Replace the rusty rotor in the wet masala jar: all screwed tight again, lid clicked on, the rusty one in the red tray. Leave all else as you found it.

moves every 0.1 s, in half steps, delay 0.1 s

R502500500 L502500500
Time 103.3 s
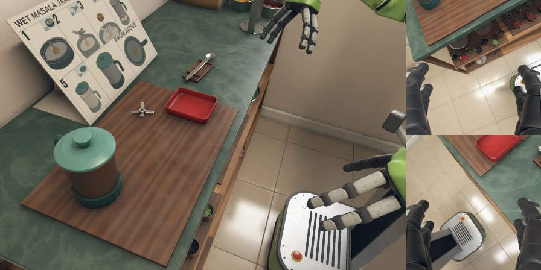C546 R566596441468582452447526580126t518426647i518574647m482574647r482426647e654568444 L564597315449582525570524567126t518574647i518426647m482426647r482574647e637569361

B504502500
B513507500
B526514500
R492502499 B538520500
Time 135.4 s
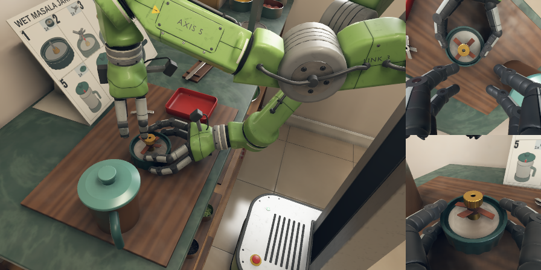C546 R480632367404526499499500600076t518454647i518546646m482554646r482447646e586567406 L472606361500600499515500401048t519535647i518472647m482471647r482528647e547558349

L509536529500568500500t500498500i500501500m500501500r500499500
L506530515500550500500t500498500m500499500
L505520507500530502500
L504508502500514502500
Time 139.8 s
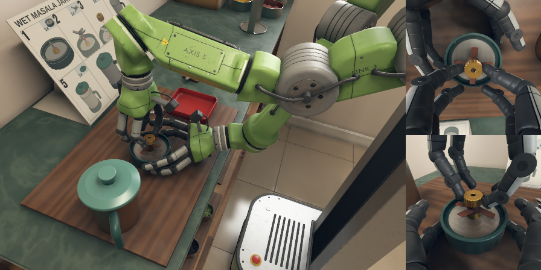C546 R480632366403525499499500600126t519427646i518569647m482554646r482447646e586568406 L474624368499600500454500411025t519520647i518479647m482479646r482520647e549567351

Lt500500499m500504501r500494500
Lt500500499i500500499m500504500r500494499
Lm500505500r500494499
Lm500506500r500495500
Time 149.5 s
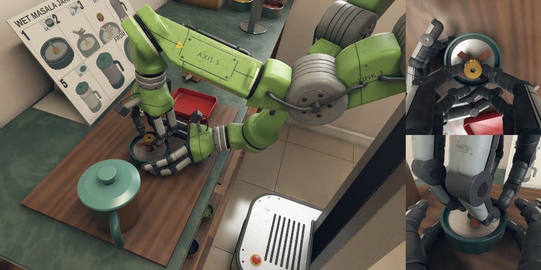C546 R480632366403525499498500600126t519427646i518569647m482554646r482447646e586568406 L480624370500600500420500560020t519517646i518481646m482494642r482507642e554571350

L482500504500378500500t500465478i500549465m500534474r500465474
L482500500500376500500t499467481i500547469m500531478r500468478
L483500496500376500500t499468481i500546470m500530479r500469479
L485500492500376500500t500469483i500545472m500530480r500470480
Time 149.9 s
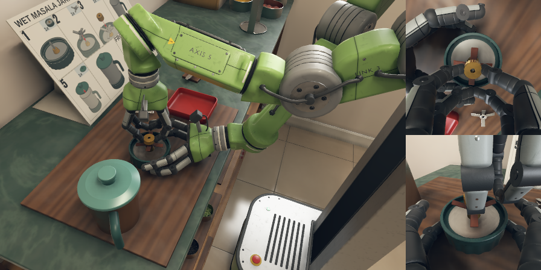C546 R480632366403525499498500600126t519427646i518569647m482554646r482447646e586568406 L477624371500600500402500481018t519516646i518482646m482496641r482505641e551568351

L487500489500376502500t501470483i500544473m500529481r500471481
L490500487500376502500t501471484i500543474m500528482r500472482
L494500485500376500500t500471485i500542476m500526483r500473483
L496500484502376500500t500472486i500540477
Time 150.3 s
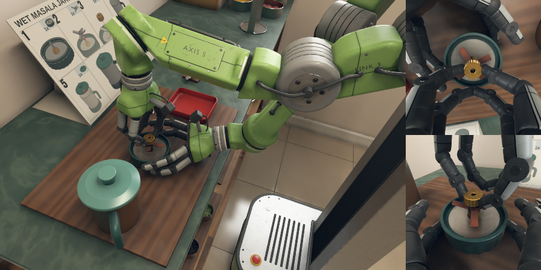C546 R480632366403525499498500600126t519427646i518569647m482554646r482447646e586568406 L474624368500600500451500413018t519516646i518482646m482496641r482506642e549564351

L500500484500376500500t500473486i500540478m500525484r500474484
L504500483500376500500t500473486i500538479m500523485r500475485
L508500485500376500500t500474487i500537480m500522486r500477486
L513500487500376502500t500475487i500536481m500521487r500478487
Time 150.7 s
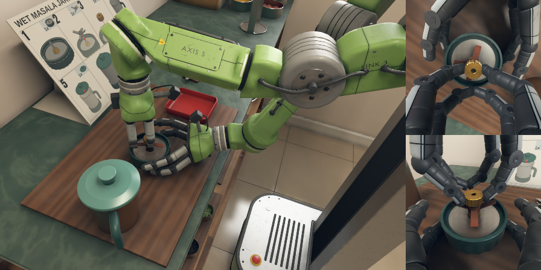C546 R480632366403525499499500600126t519427646i518569647m482554646r482447646e586568406 L474624365500600500536500407018t518517646i518482646m482496641r482506642e549561350

L515500490500374502500t500475488i500535482m500521488r500478488
L517500494500374500500t500476488m500520488r500479488
L518500498502376500500
L518500500500376500500t501476489i499534483
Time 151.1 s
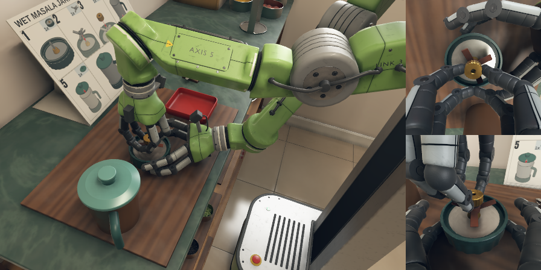C546 R480632366403525499499500600126t519427646i518569647m482554646r482447646e586568406 L476624362500600500595500468019t518517646i518482646m482496642r482506642e552559348

L519500504500376500500i499533483m500519489r500480489
L517500508500376500500
L513500513500376500500t500477489i499533484m500518489r500481489
L512500515500376500500t500478490i499532485m500518490r500481490
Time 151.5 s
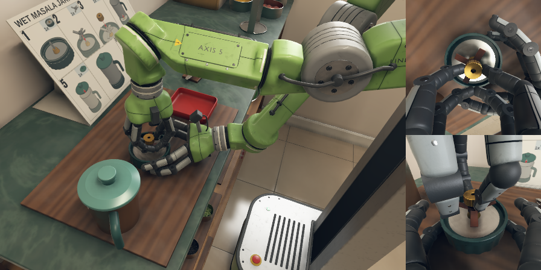C546 R480632366403525499498500600126t519427646i518569647m482554646r482447646e586568406 L480624362500600500585500553019t518517646i518482646m482496642r482506642e556556348

L508500517500376500500i499531485m500517490r500482490
L506500517502378500500i499531485
L502500518500390500500i499531486m500517491r500482491
L500500514500410500500t501479491i499530486m500516491r500483491
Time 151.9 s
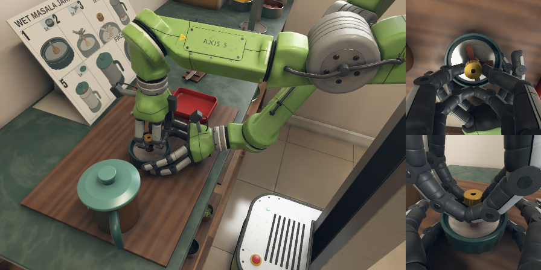C546 R480632366403525499499500600126t519427646i518569647m482554646r482447646e586568406 L482624366500600500514500599019t518517646i518482646m482496642r482506642e557552349

L499500508500446500500i499530486
Lt500480491i499530486m500515491r500484491
L500500500500496500500t500483493i499526489m500511494r500488494
Lt500489496i498517494m500503499r500496499
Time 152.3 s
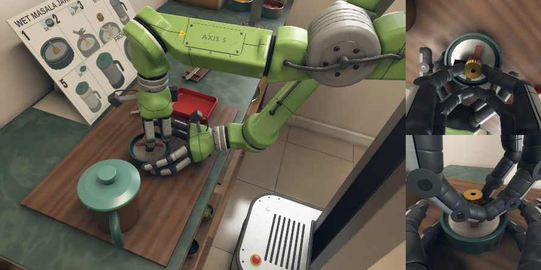C546 R480632366403525499498500600126t519427646i518569647m482554646r482447646e586568406 L482624368500600500472500596019t519517646i518482646m482496642r482506642e556550349

Lt500492497i498513496m500500501r500499500
Lt500493498i499510497
Lt500497499i500504499m500501499r500499499
L500498500500506500500t500500499i500500499r500499499
L502498496500534500500t500501500i500499500m500500499r500500499
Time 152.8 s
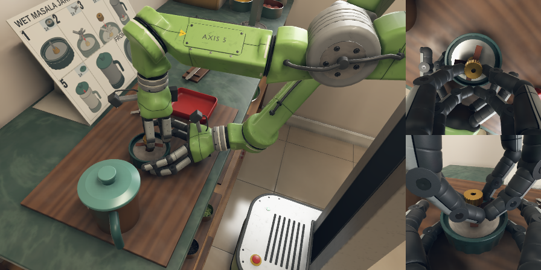C546 R480632366403525499499500600126t519427646i518569647m482554646r482447646e586568406 L482624368500600500472500596021t518518647i518481647m482494643r482508643e556550349

L501500490500568500500t500501500i500499500m500499500r500501500
L500500484500598500500t500502500i500499500m500498500r500502500
L498500482500614500500t500505500i500496500m500492501r500508501
L494500483500622500500t500506499m500487502r500512502
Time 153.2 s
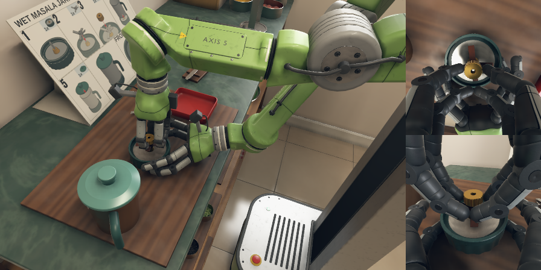C546 R480632366403525499499500600126t519427646i518569647m482554646r482447646e586568406 L482624365500600500524500597026t518520647i518479647m482493643r482509643e557552349

L488500485500624500500t500504500i500498500m500487503r500512503
L487500487500624500500t500501500m500490502r500509502
L485500492500624500500m500494502
L483500496500624500500t500499500m500496501r500503501
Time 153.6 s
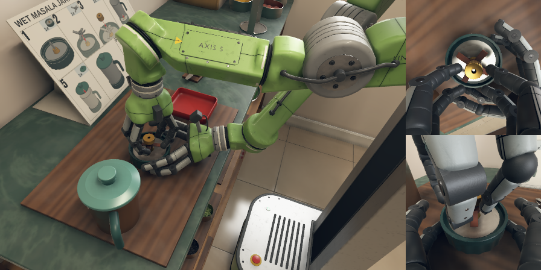C546 R480632366403525499499500600126t519427646i518569647m482554646r482447646e586568406 L480624362500600500590500544033t518525647i518476647m482479646r482521646e555554348

L482498500498624500500e482516502
L482498504500624500500
L485500506500624500500
L485500510500624500500
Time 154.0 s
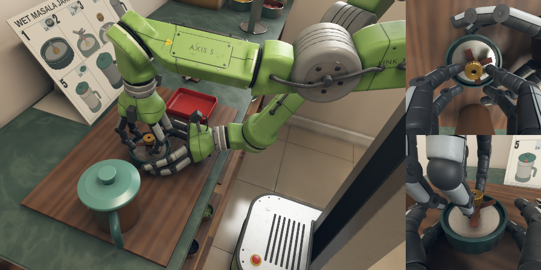C546 R480632366403525499499500600126t519427646i518569647m482554646r482447646e586568406 L476623363500600500591500459033t518524647i518476647m482476646r482524647e552557348

L487500513500624500500
L490498517500624502500
L496500519500622502500
L500500518500622500500
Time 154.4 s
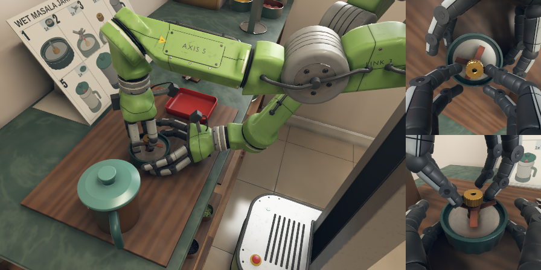C546 R480632366403525499499500600126t519427646i518569647m482554646r482447646e586568406 L473624365500600500527500404032t518524647i518476647m482476646r482524647e549559350

L502500518500624500500
L506498517500624500500
L512500515500624500500
L516500514500624500500
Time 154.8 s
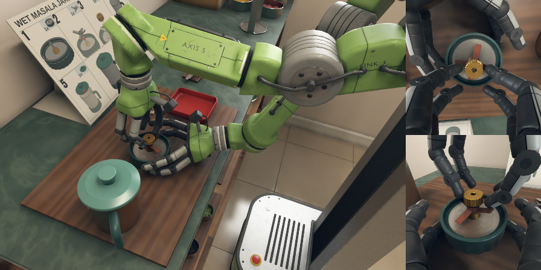C546 R480632366403525499499500600126t519427646i518569647m482554646r482447646e586568406 L474623369500600500443500418032t518524646i518476647m482476646r482524647e549562351

L517500510500624500500
L519500506500624500500
L518500502500624500500
L518500500500624500500
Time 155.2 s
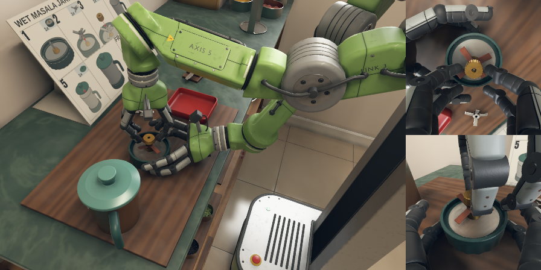C546 R480632366403525499499500600126t519427646i518569647m482554646r482447646e586568406 L477623371500600500400500491032t518524646i518476647m482476646r482524647e551565351

L518500496500620500500
L515500492500608500500
L513500490500590500500
L507500493500554500500
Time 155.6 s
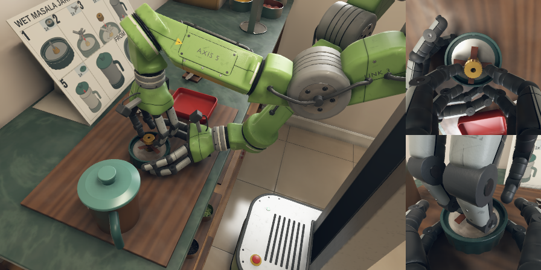C546 R480632366403525499499500600126t519427646i518569647m482554646r482447646e586568406 L481623370500600500425500566032t518524646i518476647m482476646r482524647e554568350

L502500498500522500500
hold
hold
L502500500t500498500i500504500m500502500r500497500
L502502500t500495500i500506500m500505500r500495500
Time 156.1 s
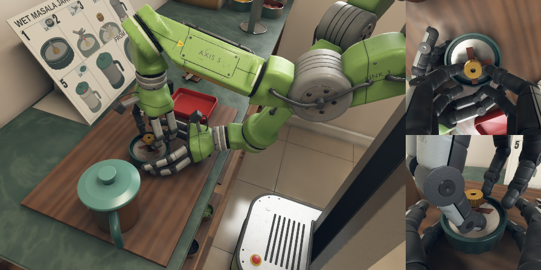C546 R480632366403525499499500600126t519427646i518569647m482554646r482447646e586568406 L481624369500600500437500578032t518524646i518476647m482476646r482524647e555569350

Lr500495500
L500500500500494500500t500495500i500506500m500505500r500495500
Re500502500 L496498504500466500500t500501500i500501499m500505500r500495500e496504502
L493500507500432500500t500491496i500515494m500513495r500487495
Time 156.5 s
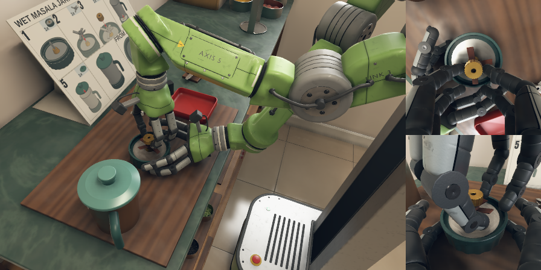C546 R480632366403525499499500600126t519427646i518569647m482554646r482447646e586568406 L481624369500600500436500577024t518520647i518480647m482481646r482519647e555569350

L487500508500402500500t500472486i500540477m500536479r500464479
L483500508500384500500t500458472i500555455m500549458r500451457
L482500504500378500500t500457468i500556449m500543459r500457458
L482498500500376502500t501458470i500556451m500541463r500459462
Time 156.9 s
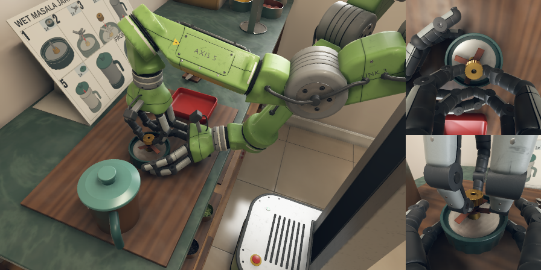C546 R480632366403525499499500600126t519427646i518569647m482554646r482447646e586568406 L479624370500600500403500525018t518517645i518483646m482495640r482505641e553568351

L483498496500376502500t501459472i500555453m500540466r500460465
L485498494500376500500t501459471i500556450m500541464r500459463
L487498489500376500500m500541463
L490498485500376500500
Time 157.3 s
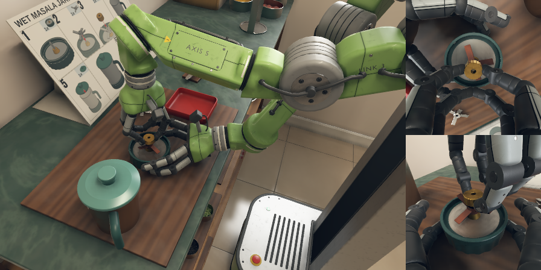C546 R480632366403525499499500600126t519427646i518569647m482554646r482447646e586568406 L475624370500600500419500441018t519517645i518483646m482496640r482504640e550564351

L494498483500376500500
L498498482500376500500
L502498484500376500500i500556451m500540464r500459463
L506498483500376500500
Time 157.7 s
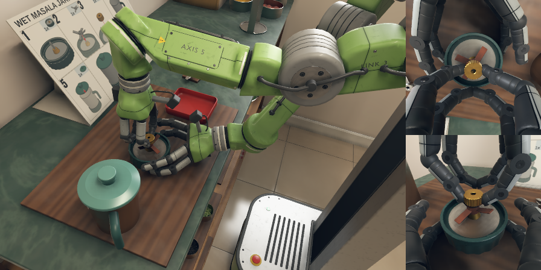C546 R480632366403525499499500600126t519427646i518569647m482554646r482447646e586568406 L473624366500600500493500400018t519516645i518483646m482496640r482504640e549561350

L510498485500376500500
L513498487500376500500
L515498490500376498500t499459472i500556452m500540465r500459464
L517498494500376498500
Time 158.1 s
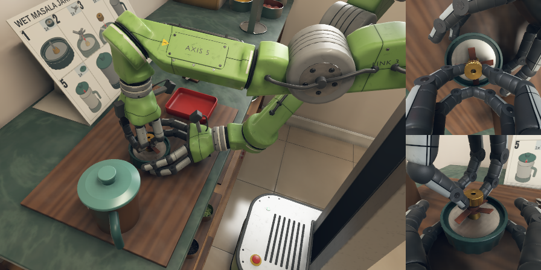C546 R480632366403525499499500600126t519427646i518569647m482554646r482447646e586568406 L475624363499600500572501431018t519516645i518483646m482496640r482504640e551558349

L518498498500376500500
L520498500500376500500
L519498504500376500500t501460473i500555453m500539466r500460465
L517498508500376498500
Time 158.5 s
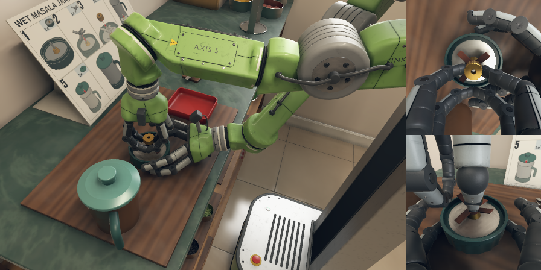C546 R480632366403525499499500600126t519427646i518569647m482554646r482447646e586568406 L478624362499600500599501511018t517516645i518483646m482496640r482504641e554555348

L515498512500376500500t501461474i500554455m500539467r500461466
L514498515500376500500
L510498517502376500500
L506498517502378500500
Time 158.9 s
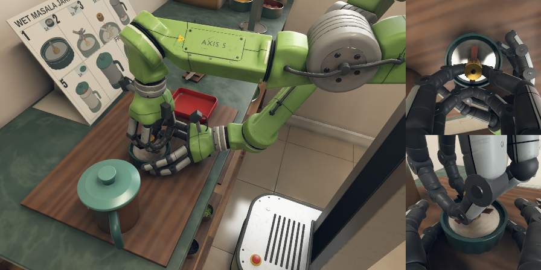C546 R480632366403525499499500600126t519427646i518569647m482554646r482447646e586568406 L481624364500600499555501584018t518516645i518483646m482496640r482504641e556551348

L504498518500390500500t501461475m500538468r500461467
L500498514500410500500i500554456
L501498508502446500500
L500498504502478500500
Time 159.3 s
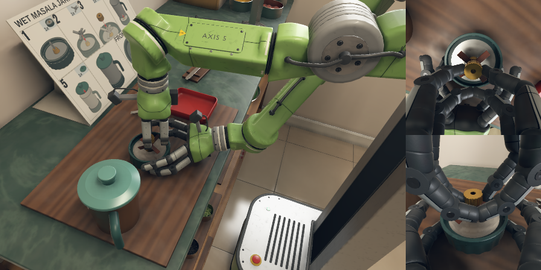C546 R480632366403525499499500600126t519427646i518569647m482554646r482447646e586568406 L482624367500600499481501598018t518516645i518483646m482495640r482504641e556548349

hold
Lt500462475i500553457m500538469r500462468
Lt500470483i500544471m500530478r500469478
L502496500t500489495i500518493m500512494r500488494
L502496500500506500500t500501500i500500501m500500501r500500501e504508500
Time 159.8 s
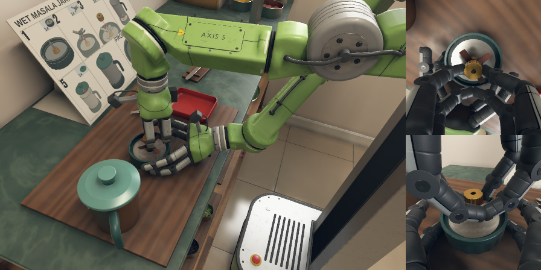C546 R480632366403525499499500600126t519427646i518569647m482554646r482447646e586568406 L482624367500600500472500596018t518517645i518483646m482495641r482505641e555548349

L502496496500534500500t500501500i500499500m500499500r500501500e506518497
L503496490500568502500t500501500i500499500m500499500
L500498486500598500500t500501500i500499499m500499499r500501499
L496500484500614500500t500503499i500498499m500498499r500502499
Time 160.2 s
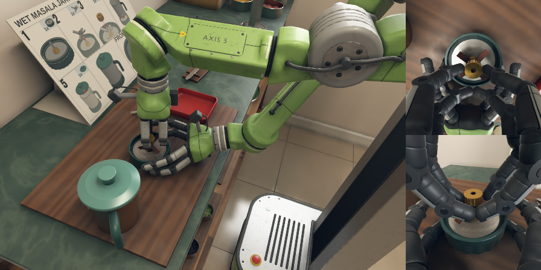C546 R480632366403525499498500600126t519427646i518569647m482554646r482447646e586569407 L482623366500600500503500600025t518520645i518479647m482493642r482507642e556550349

L492500483500622500500
L490500485500624500500t500501500
L487500487500624500500t500500501i500498500m500491503r500509503
L485500492500624500500t500501501m500488504r500512504
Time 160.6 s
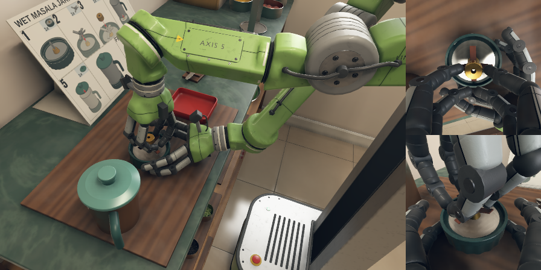C546 R480632366403525499499500600126t519427646i518569647m482554646r482447646e586569407 L480623363500600500578500563028t518522645i518478646m482491641r482509641e556553348

L483500496500624502500t500502501m500488504r500512504
L484500498500624502500m500492503r500509503
L484500502498624500500t500501501m500495502
L483498506498624500500r500503501
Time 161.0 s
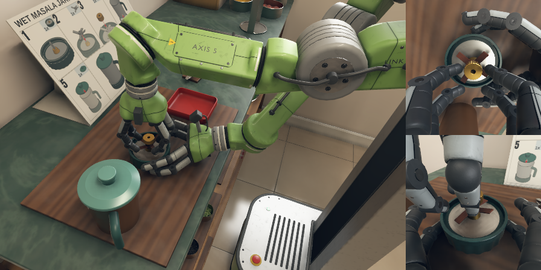C546 R480632366403525499499500600126t519427646i518569647m482554646r482447646e586569406 L477624362500600500598500480031t518523646i518476646m482479646r482522646e553556348

L485498512500624500500i500500501
L488498515500624500500
L492500517500624500500m500499500
L496500519500624500500
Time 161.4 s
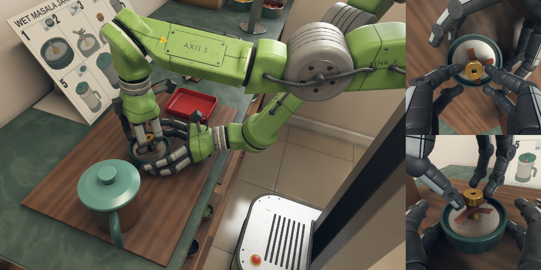C546 R480632366403525499499500600126t519427646i518569647m482554646r482447646e586569406 L474623364500600500547500412031t518524647i518476647m482477646r482523646e550558349

L500500518500624500500
L502498518500624502500
L508500517500624500500
L512500517500624500500
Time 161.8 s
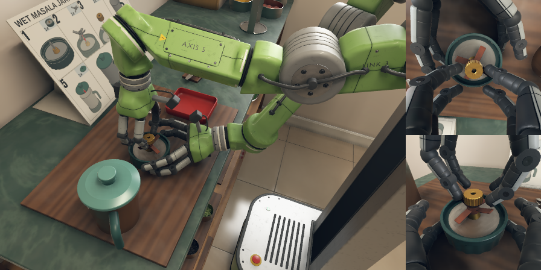C546 R480632366403525499499500600126t519427646i518569647m482554646r482447646e586569406 L474623368500600500462500407031t518524647i518476647m482476646r482523646e549560350

L514498515500624500500
L515500510500622500500
L517500506500624500500
L520500502500624500500
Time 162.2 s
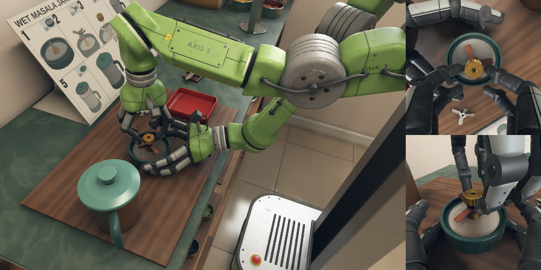C546 R480632366403525499499500600126t519427646i518569647m482554646r482447646e586569406 L476623371500600500405500469031t518524647i518476647m482476646r482523646e550563351

L520500498500624500500
L518500496500620500500
L515500492500608500500
L513500492500590500500
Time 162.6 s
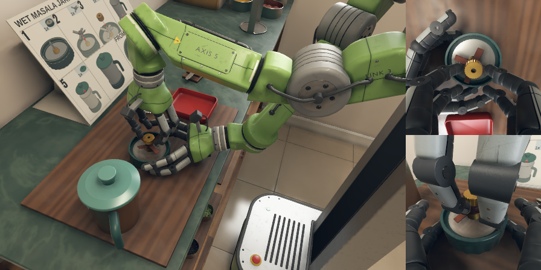C546 R480632366403525499499500600126t519427646i518569647m482554646r482447646e586569406 L480623370500600500415500552031t518524647i518476647m482476646r482523646e554567351

L507500495500554500500
L502500498500522500500
hold
hold
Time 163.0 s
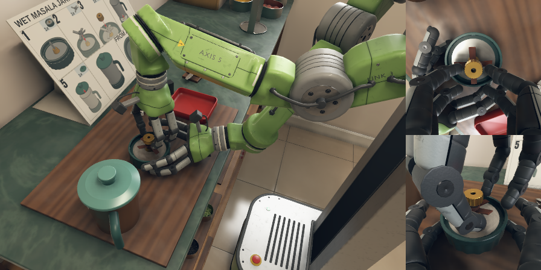C546 R480632366403525499499500600126t519427646i518569647m482554646r482447646e586569406 L481623369500600500437500577031t518524647i518476647m482476646r482523646e555569350

Lt500497500i500504499m500502500r500498500
L500500500t500495500i500506499m500504500r500496500
Li500506500
L500500500500494500500t500495500i500501500m500504500r500496500
L496500504500466500500t500501500i500499500m500504500r500496500
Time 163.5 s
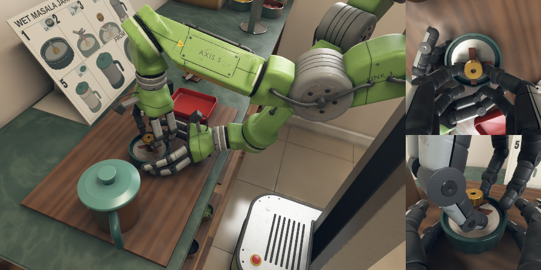C546 R480632366403525499499500600126t519427646i518569647m482554646r482447646e586569406 L481624369500600500436500577025t518520647i518479647m482479646r482520646e555569350

L493502507500432500500m500504500r500496500
L489502507500402500500t500491497i500513496m500511497r500489497
L487500508500386500500t500471487i500539480m500535481r500466481
L482500504500378500500t500458473i500554458m500549459r500451459
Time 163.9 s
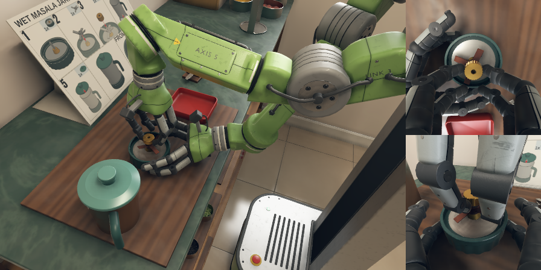C546 R480632366403525499499500600126t519427646i518569647m482554646r482447646e586569406 L479624370500600500406500535021t518518646i518481646m482487645r482513645e554567350

L482500500500376500500t500457469i500555453m500543460r500457460
L483498496500376500500t500460473i500552459m500537469r500462469
L485498494500376500500t501464477i500549465m500533475r500466475
L487498489500376500500t501465479i500547467m500532477r500468477
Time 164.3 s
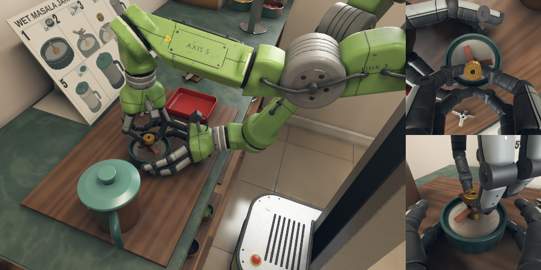C546 R480632366403525499499500600126t519427646i518569647m482554646r482447646e586569407 L475624370500600500413500451017t518516645i518482646m482495640r482504640e550563351

L490498487500376500500t501466480i500546469m500531478r500469478
L494498485500376500500t500467481i500545470m500530479r500470479
L498498484500376500500t500468482i500544471m500529480r500471480
L502498484500376500500i500544473m500528481r500472481
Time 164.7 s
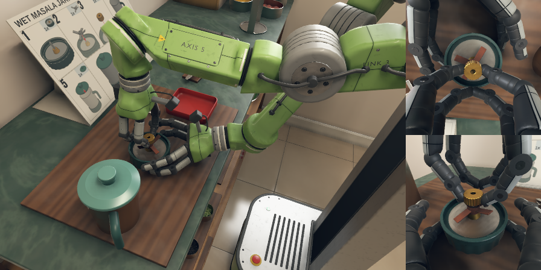C546 R480632366403525499499500600126t519427646i518569647m482554646r482447646e587569407 L473624367500600500482500402018t519516646i518482646m482495641r482505641e548559350

L504498483500376500500t500469483i500543474m500528482r500472482
L508498485500376500500m500527482
L513498487500376500500t500470484i500542475m500527483r500473483
L515498490500376500500
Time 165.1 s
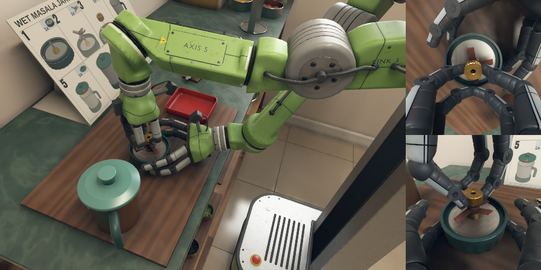C546 R480632366403525499499500600126t519427646i518569647m482554646r482447646e586569407 L474624363500600500564500423018t519516646i518482646m482495641r482504641e550556349

L517498494500376500500t500471485i500540476m500525484r500475484
L518498496500376500500t500472486i500539478m500524485r500476485
L518498500500376500500t500473486i500538478r500477485
L519498504500376500500i500537479m500523486r500477486
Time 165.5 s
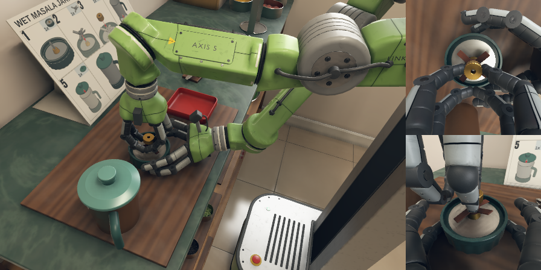C546 R480632366403525499499500600126t519427646i518569647m482554646r482447646e586569407 L478624362500600500600500500018t519516646i518482646m482495641r482505641e553553348

L517498508500376500500t500474487i500537480m500522487r500478487
L515498512500376500500i501536480
L512498515500376500500m500521487r500479487
L510498517502376500500t500474488i501536481m500521488
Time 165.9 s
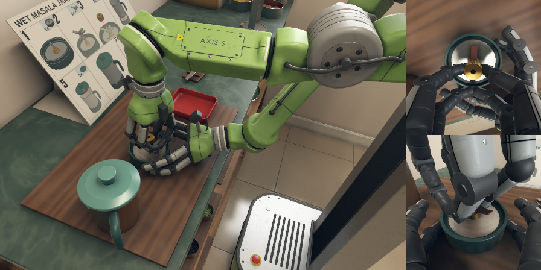C546 R480632366403525499499500600126t519427646i518569647m482554646r482447646e586569406 L481624363500600500564501577018t519516646i518482646m482495642r482505642e556550348

L506498517502378500500
L502498516500390500500
L500498514500408500500t500475488i501534482m500520489r500480489
L501498508500444500500t500477489i501533484m500518490r500482490
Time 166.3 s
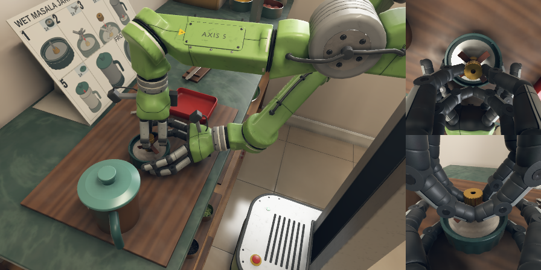C546 R480632366403525499499500600126t519427646i518569647m482554646r482447646e586569406 L482624367500600500488500599018t519516646i518482646m482495642r482505642e556546349

Lt500478490i501531485m500516491r500484491
Lt500479491i501530486m500515492r500485492
Lt500480491i501529486m500514492r500486492
Li501528487m500514493r500486493
Lt500481492i501527488m500513494r500487494
Li501527488r500488494
Li501526488m500512494
Lt500482492i501525489m500511494r500489494
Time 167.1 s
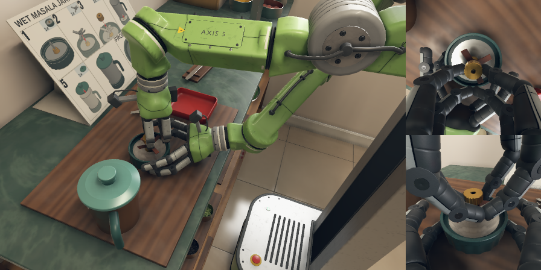C546 R480632366403525499498500600126t519427646i518569647m482554646r482447646e586569406 L482624367500600500472500596019t519517647i518482646m482494642r482505642e555545350

Lt500482493i501524490m500510495r500490495
Lt500483493i501524490
Li501523490
L502498500t500491497i501512496m500505498r500495498
L502496500t500499500i500501500m500501500r500499500
Re500502500 L502496498500518500500t500501500i500499500m500499500r500501500e506520497
L503496492500550500500t500501500i500499500m500499500r500501500
L503498488500584500500t500502499i500498499m500498499r500502499
L500498484500608500500t500502500i500498500m500497500r500503500
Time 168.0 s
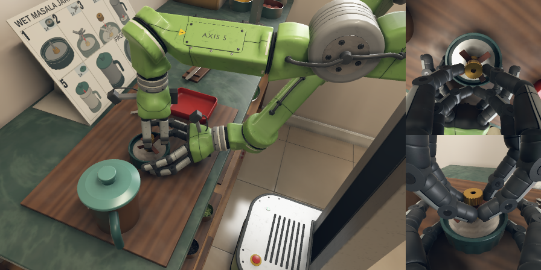C546 R480632366403525499498500600126t519427646i518569647m482554646r482447646e586569406 L482623366500600500494500600024t519520647i518480647m482492643r482507643e556548349

L496500482500620500500t500505499i500494500m500489502r500511502
L492500483500622500500t500505499m500487503r500513503
L487498487500622500500t500503500i500497500m500488503r500512503
L485498490500624500500i500501500r500508502
